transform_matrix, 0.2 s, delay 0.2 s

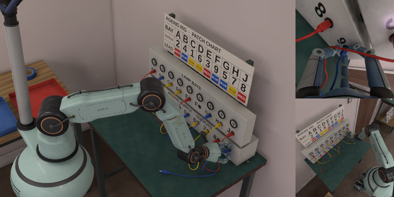R 653 -297 825, 90 -4 -44, 18 -87 45, 23, tips 0 -20 147, 16 9 147, -17 10 147. Base. Camera -317 -1074 2090, 44 64 -63, 82 -57 0
matrix: 0.398 0.182 0.899 0.653 0.487 -0.873 -0.039 -0.297 0.777 0.453 -0.436 0.825; gripper: 0.023; thumb: 0.000 -0.020 0.147; index: 0.016 0.009 0.147; middle: -0.017 0.010 0.147
base: 0.000 0.000 0.000

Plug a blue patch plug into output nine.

matrix: 0.399 0.182 0.899 0.645 0.487 -0.872 -0.039 -0.298 0.777 0.454 -0.436 0.825; gripper: 0.025; thumb: 0.000 -0.022 0.147; index: 0.018 0.011 0.147; middle: -0.017 0.011 0.146
